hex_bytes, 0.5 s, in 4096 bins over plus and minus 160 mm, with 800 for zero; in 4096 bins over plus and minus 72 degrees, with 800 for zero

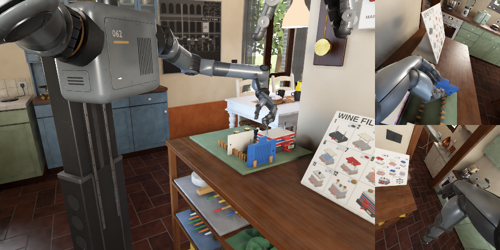R 173 -23 402, 0 100 0, 90 0 -43, 96, tips 17 -13 122, 29 106 123, 6 107 125, -18 107 121. L 315 299 1027, -59 63 -51, -77 -23 60, 17, tips 17 -30 124, 25 -64 125, 6 -64 124, -14 -64 121. Base. Camera 499, -1 30 95, 100 3 0

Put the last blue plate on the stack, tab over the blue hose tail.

80080080080080080000080080080080080080080080080080080080090965CA1E7A755EA7ED02800800800800800800800800800800800800800800800
